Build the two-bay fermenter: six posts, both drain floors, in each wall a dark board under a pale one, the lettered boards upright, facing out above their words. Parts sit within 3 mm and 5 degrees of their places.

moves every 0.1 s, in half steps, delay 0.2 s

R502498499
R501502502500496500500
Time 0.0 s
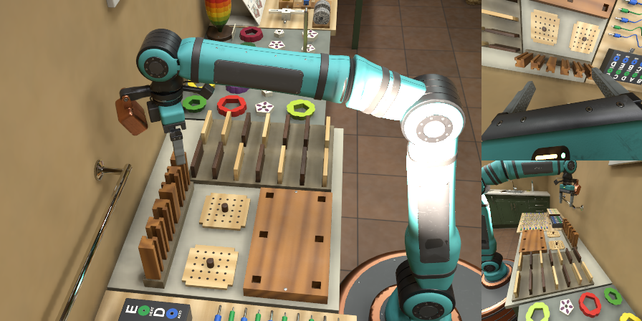C542 R454704494500600500527500404110

R499512510500492500500
R495522517500476500500
R494530521500458500460
R494534523500440500460
R493534525499430502465
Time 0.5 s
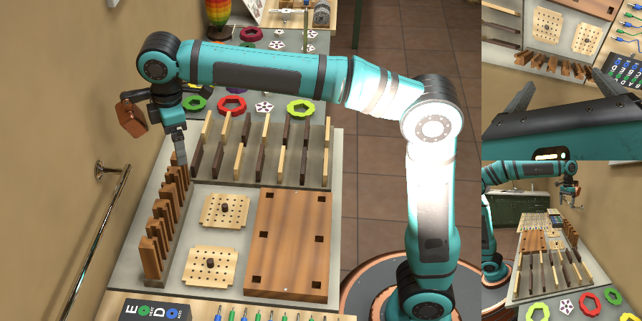C542 R453707497500600500537500407100

R491534527499424502500
R491534527500422500500
R491534527500422500500
R492534529500424500500
R488546538502432501500
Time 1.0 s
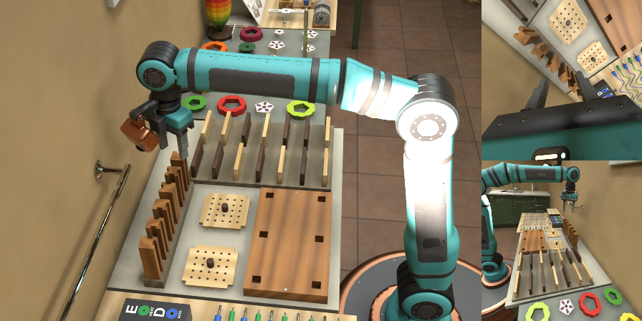C542 R450716503500600500583500444054

R483566551502448501500
R478584560500468500500
R480592561500486500500
R486580546
R493560527
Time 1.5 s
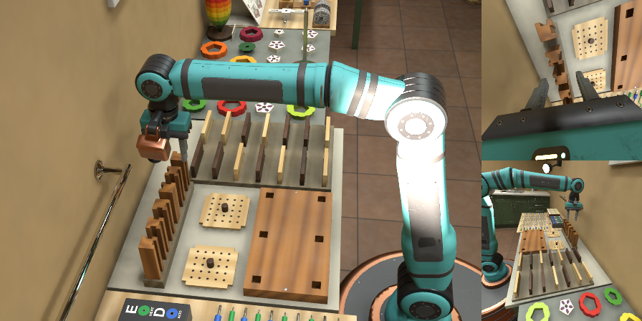C542 R446731515500600500599500484054

R499532512
hold
hold
hold
hold
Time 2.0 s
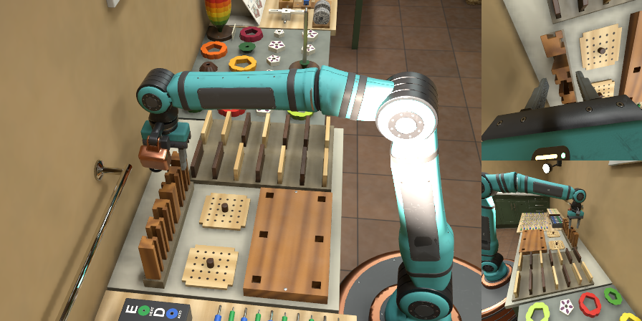C542 R444742520500600500599500485054

hold
R503496497
R505494497
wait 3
R502506499500498500500
R504516499
R504530499
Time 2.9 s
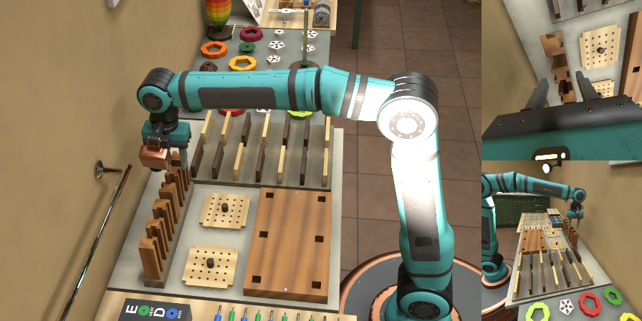C542 R445742520500600500599500485054

R502542499
R501548498
R502548499
R502534499
R502520499
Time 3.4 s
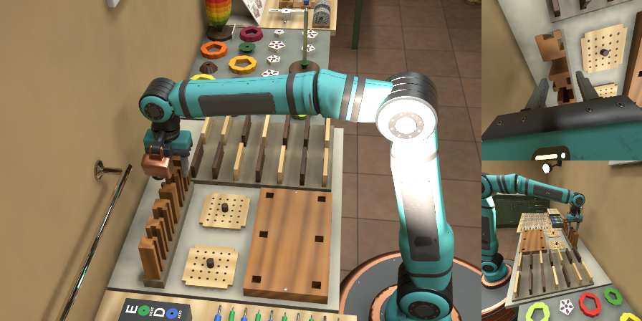C542 R445750520500600500599500486054

hold
hold
hold
R502496499500500500460
R502496499500500500460
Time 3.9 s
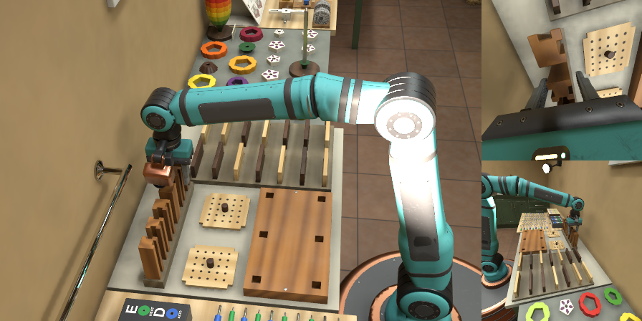C542 R445755520500600500599500486054

R502498499500500500460
R502498499499500502464
hold
hold
R502498499500500500500
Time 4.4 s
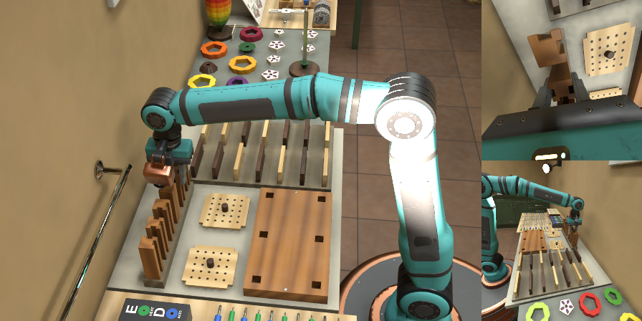C542 R445755520500600500599500486036

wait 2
R502490499
R502480499
R502466501
R502462501
R502466499
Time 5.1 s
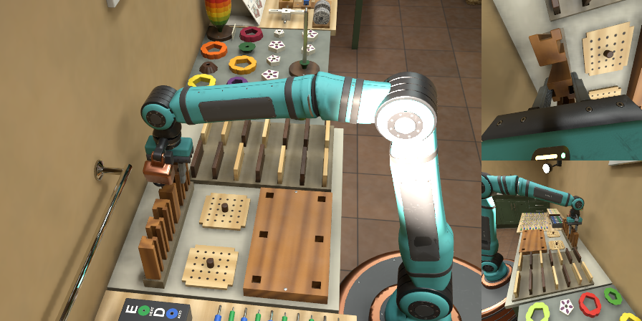C542 R445753520500600500599500486036

R502476499
R502484499
hold
hold
hold
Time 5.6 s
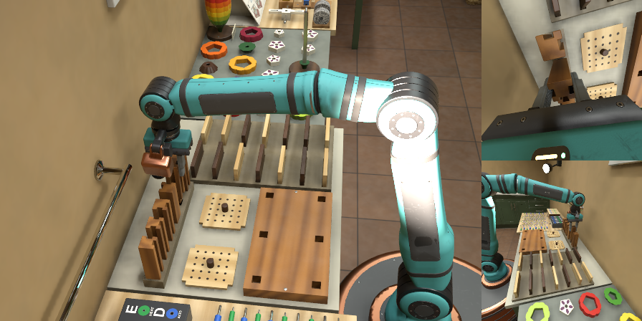C542 R445748520500600500599500486036

R512486495
R525474490500502500500
R558466476500510500500
R588466463500522500500
R611472454500540500500
R618478452500556500500
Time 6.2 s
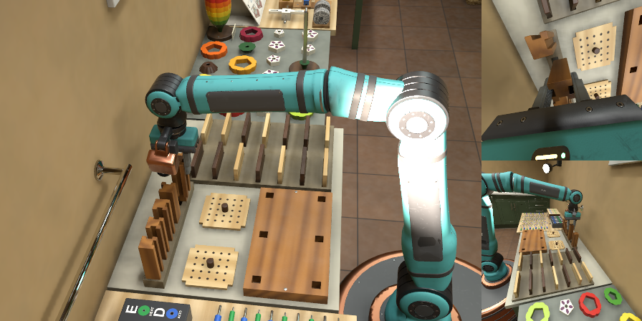C542 R451744517500600500598500482036

R616486452500566500500
R613490453500568500500
R613494453500568500500
R615496455500570500500
R615496454500570500500
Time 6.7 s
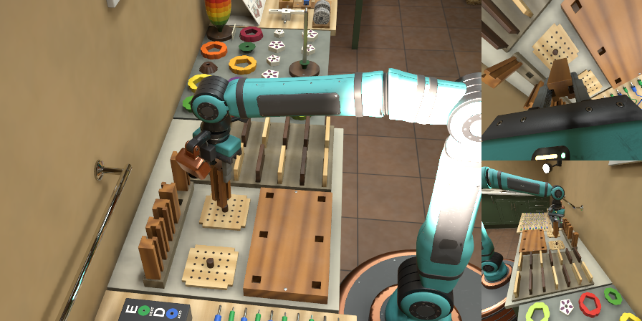C542 R478740506500600500578500438036

R613496453498570499500
R613498455498570499500
R613500455500570500500
R615502454500568500500
R617504454500566500500
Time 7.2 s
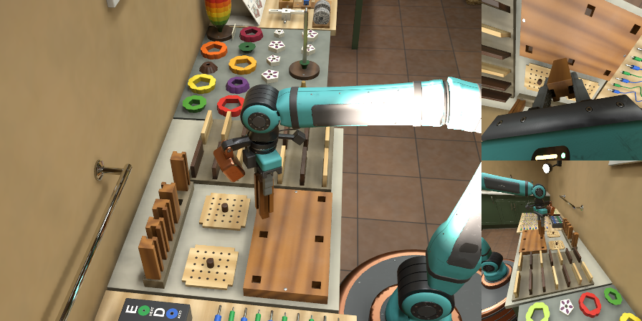C542 R505740495500600500531500405036

R615508454498554499500
R609512456500538500500
R583516468501522498500
R553518481
R523516491
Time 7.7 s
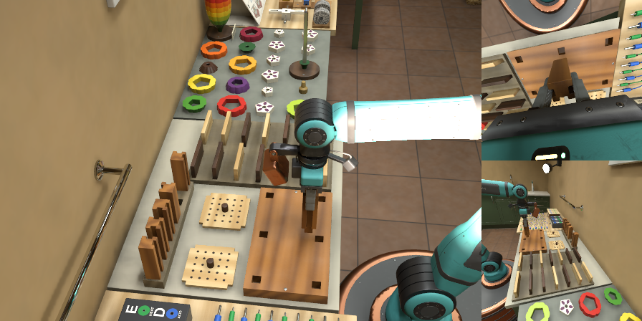C542 R532743484499600501488501401036

R507510498498500499500
R502504501
hold
hold
hold
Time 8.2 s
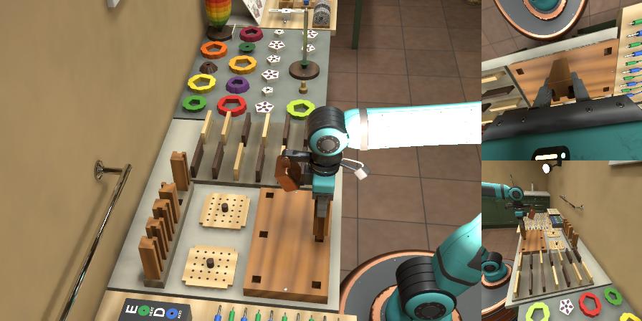C542 R537746483500600500485500401036

hold
hold
R499500502
hold
R499500502
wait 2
R499504502
R499508504
R499512504
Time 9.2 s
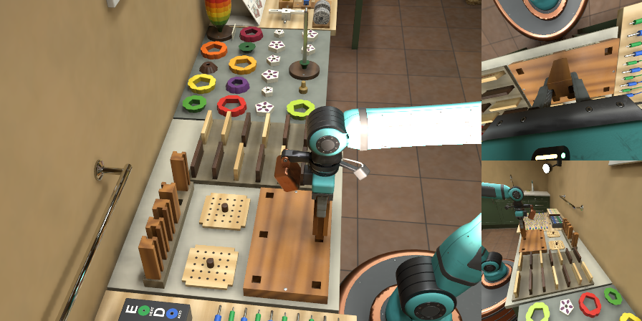C542 R536746483500600500485500401036

R499514502
R500518500
R502520501
R500526500501500502500
R502522501
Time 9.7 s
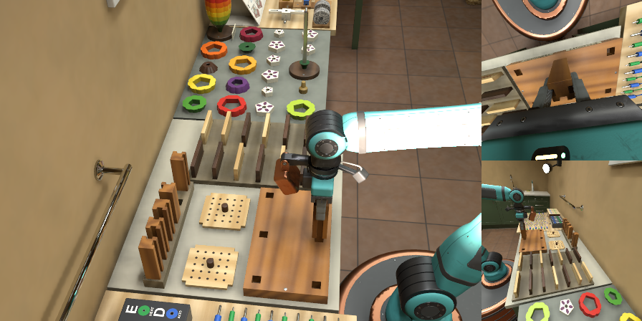C542 R536749483500600500485500401036

R500516500
R499512502
hold
hold
hold
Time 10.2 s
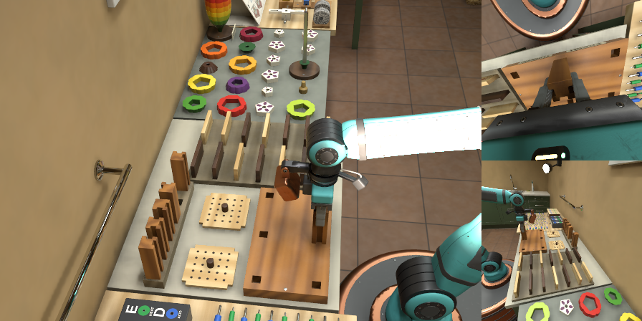C542 R536754483500600500485500401036

R500502500502500501518
hold
R502500501
hold
hold
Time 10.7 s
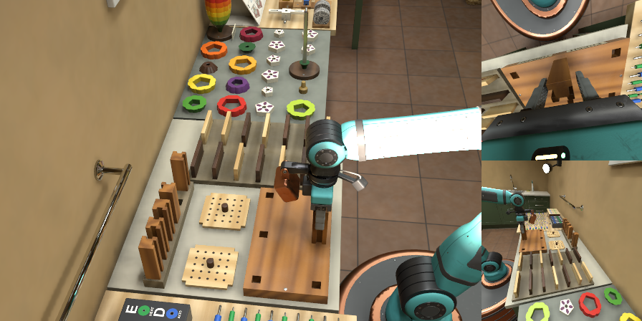C542 R536755483500600500485500401054

hold
R499480502
R495460503
R478426507500506500500
R456406511498516499500
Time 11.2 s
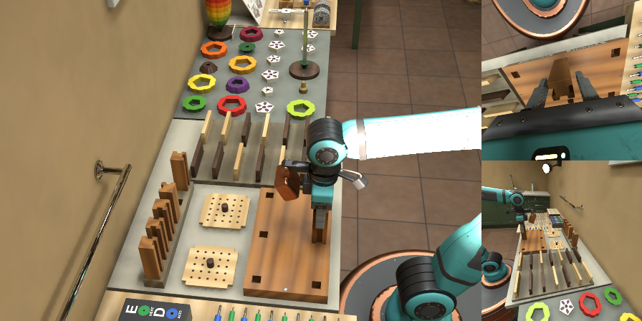C542 R536753483499600501485500401054

R421408519498534499500
R393430524500550500500
R375460527500562500500
R372482531500570500500
R372496531500572500500
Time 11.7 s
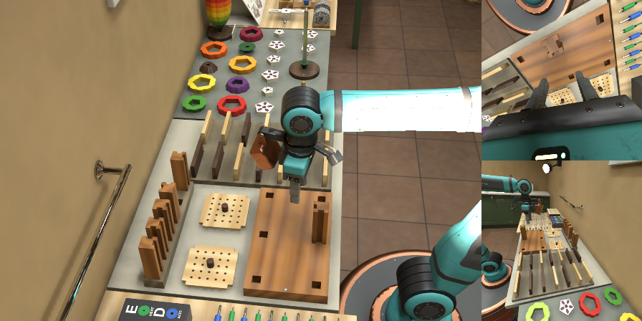C542 R520734487499600500462500408054

R372500531500572500500
R375502529500572500500
R375502529500572500500
R375502529502572501500
R375504529502572501500
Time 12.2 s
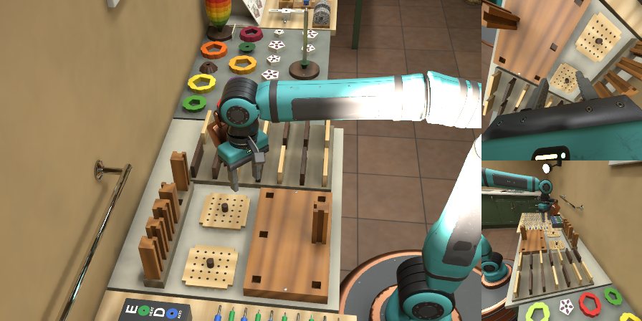C542 R489733494500600500416500445054

R375508529500572500500
R372512531499568502500
R372520531499554502500
R381526527501540502500
R414530519502522501500
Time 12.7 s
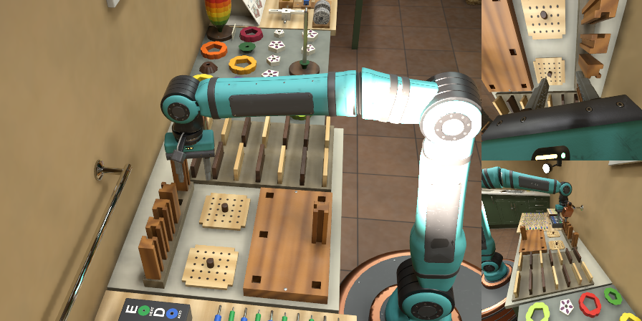C542 R458736502501600500400501500054

R449528512
R480516505499502502500
hold
R502498499
hold
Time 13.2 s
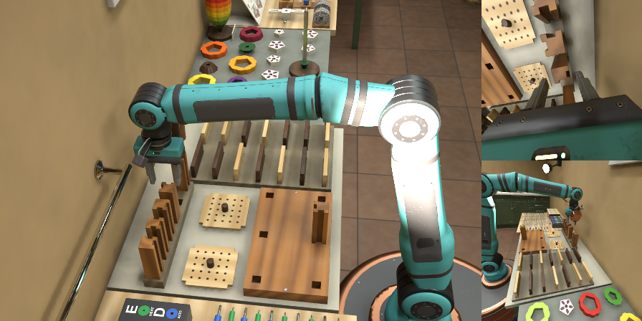C542 R442742505500600500401500514054

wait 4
R505496497
hold
hold
hold
R502506499
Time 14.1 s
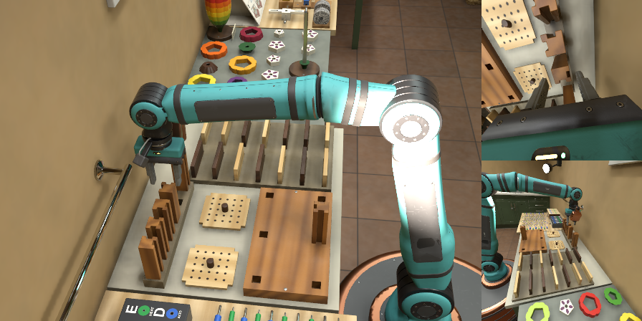C542 R442742505500600500401500514054

R503516497
R503532497
R502542499
R502548499
R502546499
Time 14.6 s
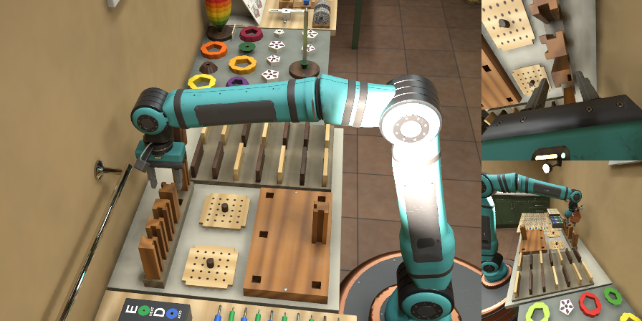C542 R442746505500600500401500514054

R502534499
R502520499
R502508499
hold
hold
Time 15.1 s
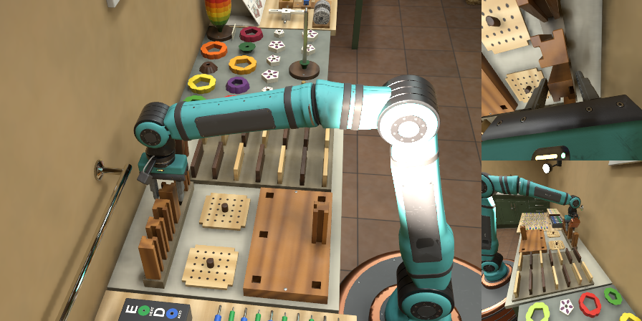C542 R442755505500600500401500514054

R502496501500500500460
R502496501500500500460
R502496499500500500460
R502498499500500500464
hold
hold
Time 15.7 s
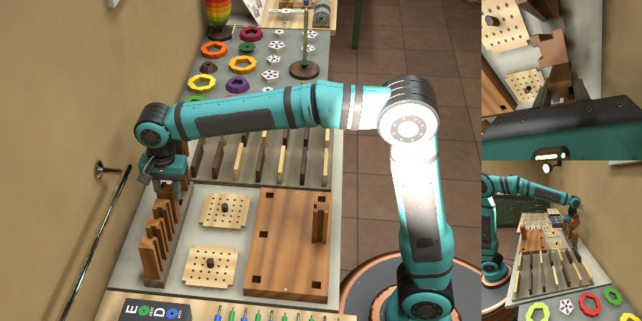C542 R442755505500600500401500514036

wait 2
R502488499
R502480499
R502468499
R502462499
R501466498
R502474499
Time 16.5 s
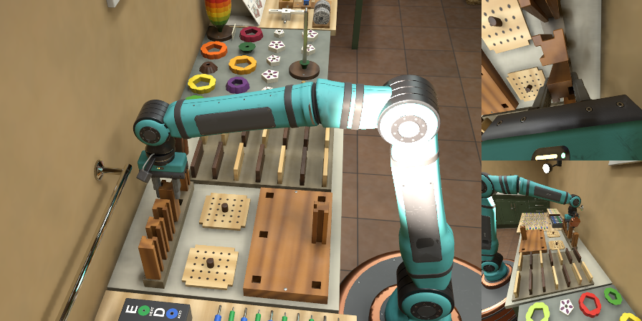C542 R442753505500600500401500514036

hold
R502492499
hold
hold
R512484501
R526472503500498500500
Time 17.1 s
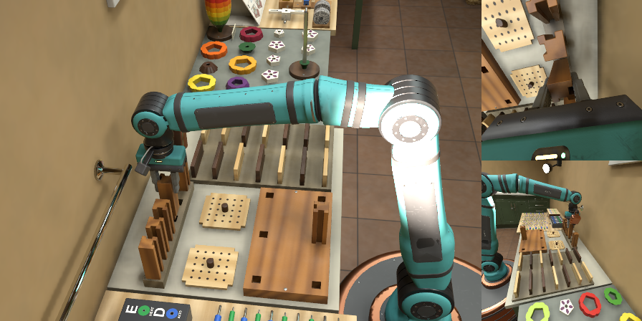C542 R442748505500600500401500514036

R563464506500490500500
R596466511500478500500
R621472513502460501500
R626480514502446501500
R626488514500436500500
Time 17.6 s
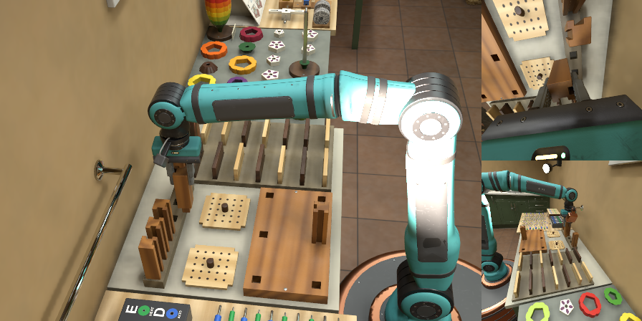C542 R455742507500600500400500504036

R624490516501432498500
R624492516501430498500
R622494515500430500500
R623496513500430500500
R623498513500430500500
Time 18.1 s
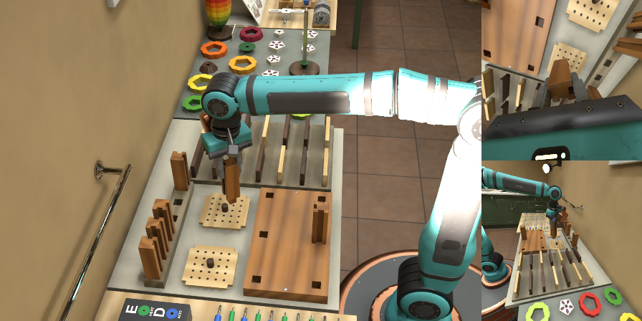C542 R485740510500600500412500452036

R623498513501430498500
R624500516501430498500
R626502516500432500500
R626504516500434500500
R624508516500446500500
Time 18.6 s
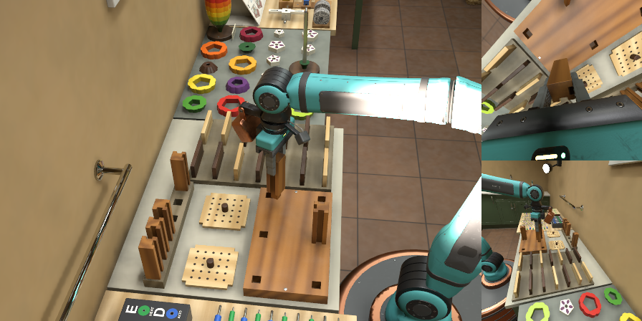C542 R514741514500600500453500412036

R618512514501462498500
R590516511501478498500
R558518509
R526516505
R510510503
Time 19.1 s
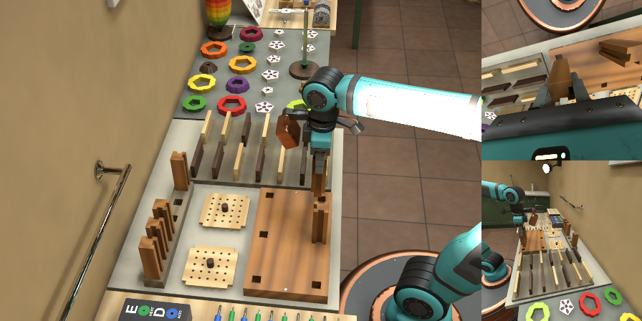C542 R540744517500600500485500401036

R501504502
hold
hold
hold
hold
hold
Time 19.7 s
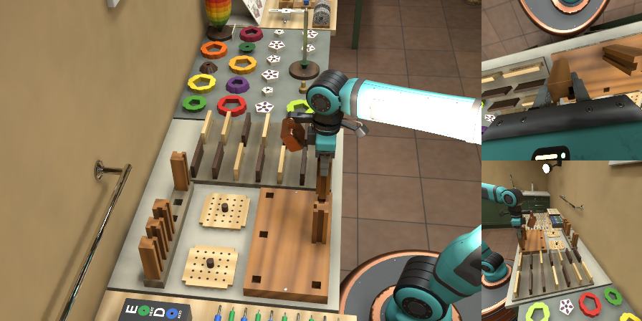C542 R542746518501600500486500401036

hold
R499500502
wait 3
R502502501
R501508502
R501514502
R500516500
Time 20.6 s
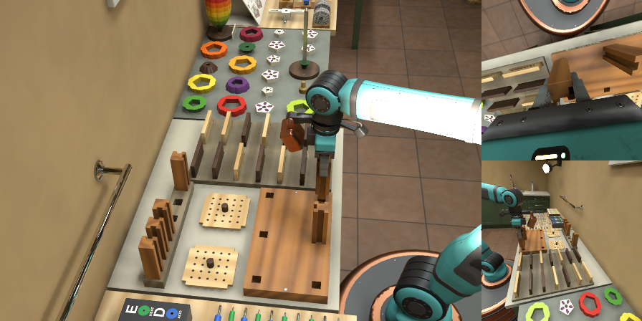C542 R541747518501600500486500401036

R500518500
R502520501
R502522501
R502520501
R502516501
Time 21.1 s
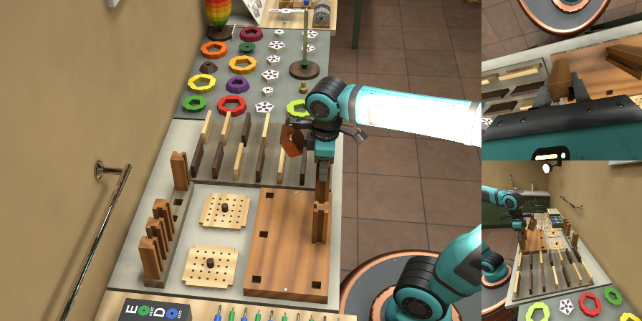C542 R541751518501600500486500401036

R502512501
hold
hold
hold
R500500500500500500518
hold
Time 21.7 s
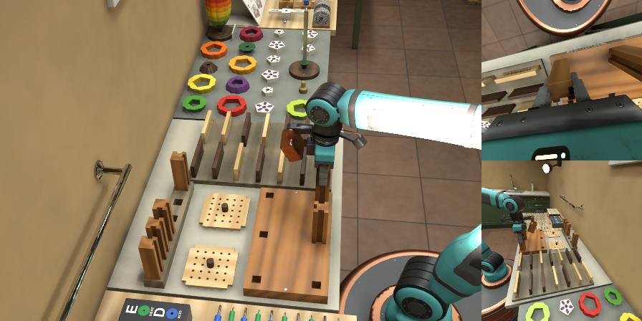C542 R541754518500600500486500401036

hold
hold
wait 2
R501482502
R499462502
R488428497499502502500
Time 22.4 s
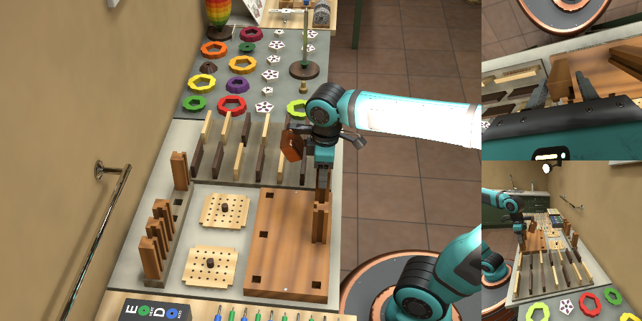C542 R541755518500600500486500401054

R471404492501506502508
R438400484501520504500
R407418476500534508500
R382446467499550512500
R375472465498560514500
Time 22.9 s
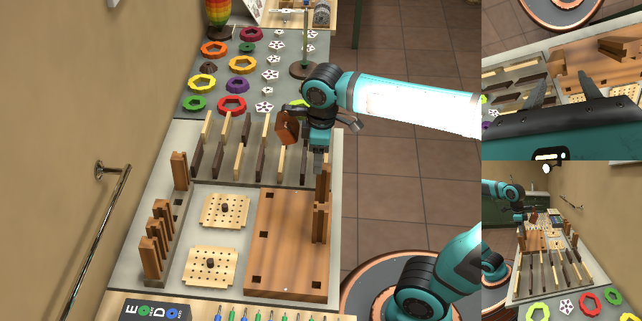C542 R536738516499600501480501402062

R373488465496566515500
R372496467494568517500
R373500465493568519500
R373502465491568518500
R373500465491566518500
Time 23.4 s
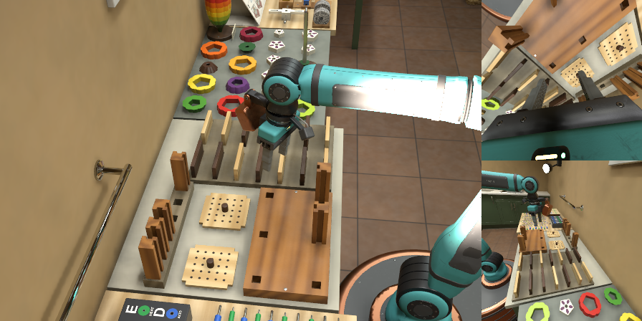C542 R507731509489599502438495422062

R373502465489566518500
R373504465487566519500
R373506465485566519500
R371508464483564518500
R371512464483558518500
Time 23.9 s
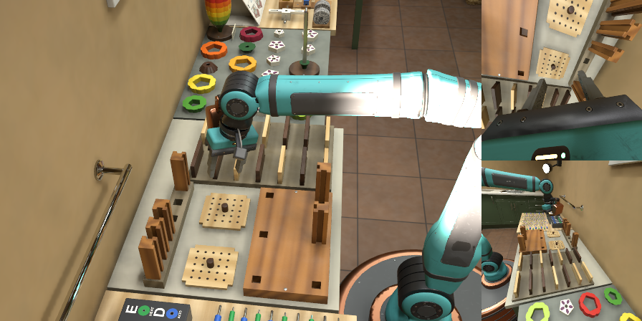C542 R476731501477597504408480467062

R375518465488546515500
R385524466491532510500
R416530474494516507500
R450528485497506503500
R483516494
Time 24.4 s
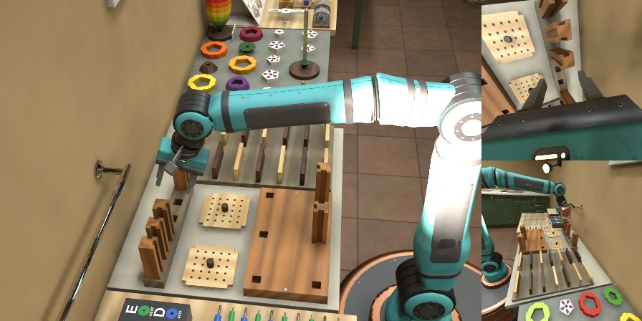C542 R446735492468594506406467511062

hold
hold
hold
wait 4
R502506499
R502516499
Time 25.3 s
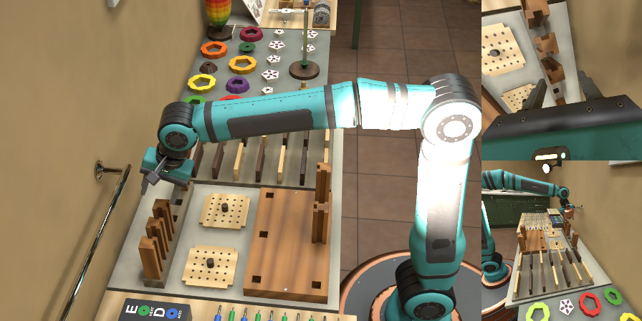C542 R439739490467594505407466514062

R502526499
R504532499
R504540499497500487500
R504544499495500472500
R502544499495500466500
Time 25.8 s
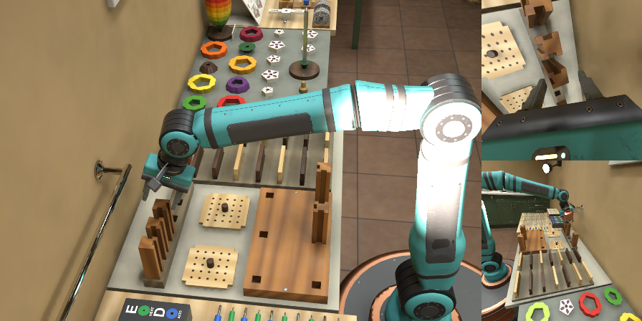C542 R439745490467594505407467514062

R504536499495500470500
R506528500496500474500
R504524499498500477500
R502520499497500479500
R504514499498500483500
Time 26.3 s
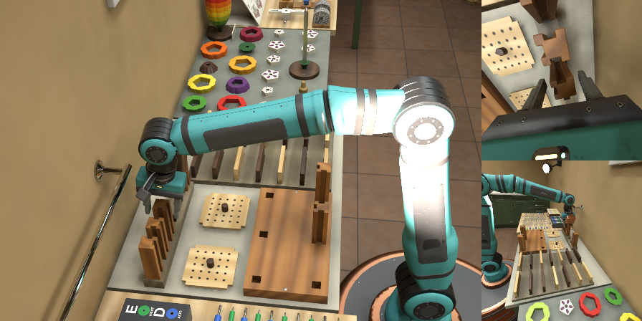C542 R440754490490600501402490514062

R504506499
hold
hold
R502498499500500500460
R502498499500500500460
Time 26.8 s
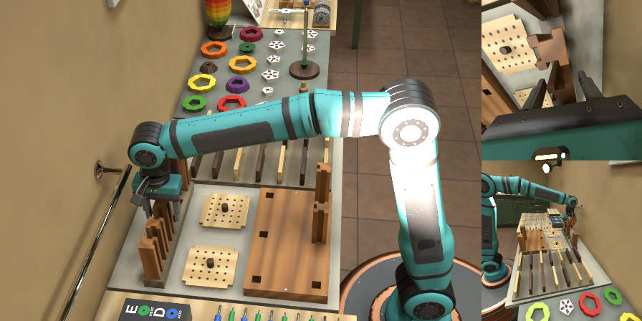C542 R440757490500600500401500515062

R502496499500500500460
R502496499500500500465
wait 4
R500488500
R500478500
R502468499
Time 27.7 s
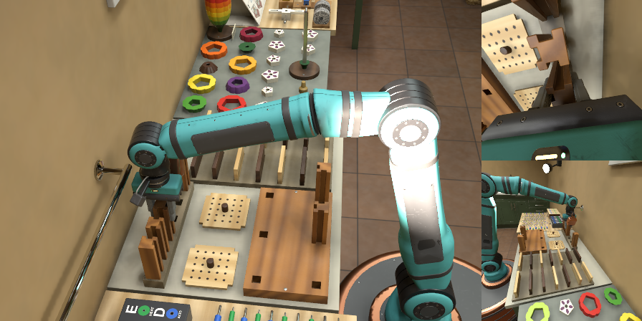C542 R440757490500600500401500515036

R502464499
R502466499
R502476499
R502486499
hold
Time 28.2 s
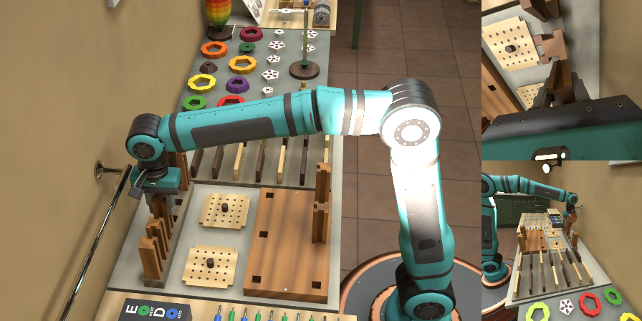C542 R440751490500600500401500515036

hold
hold
R517496506
R535496515
R571494531
R598490544
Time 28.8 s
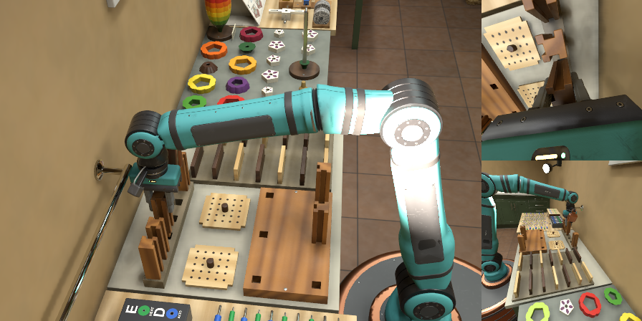C542 R441750491500600500401500514036

R621482558
R630476563
R634472564
R636470564
R636474564
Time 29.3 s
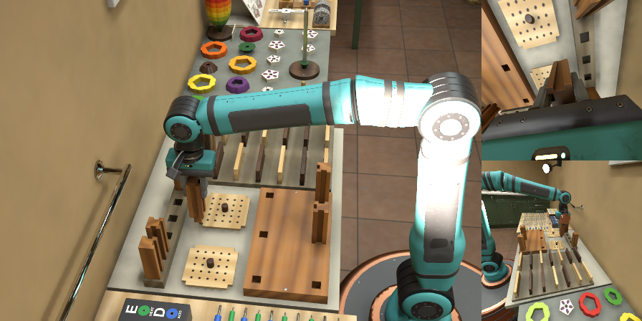C542 R463748502500600500401500514036

R636480564
R628494562
R616506555
R585518541
R552522524
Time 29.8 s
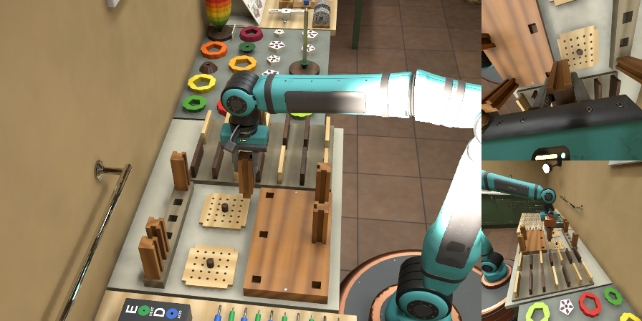C542 R495743517499600500401499515036

R522518512
R507510504
R504502501
R502500499
hold
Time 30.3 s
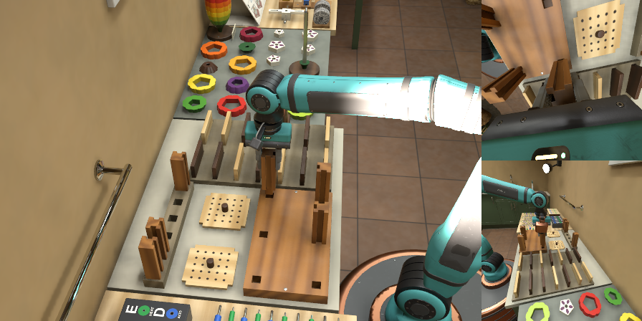C542 R507748523500600500401500514036

hold
R502502501
R502508501
R502512499
R502514499
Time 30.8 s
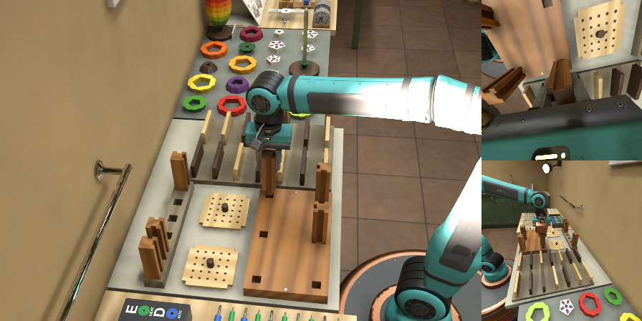C542 R507748523500600500401500514036

R502518499
R502520501
R502522501
R502520499
R502516499
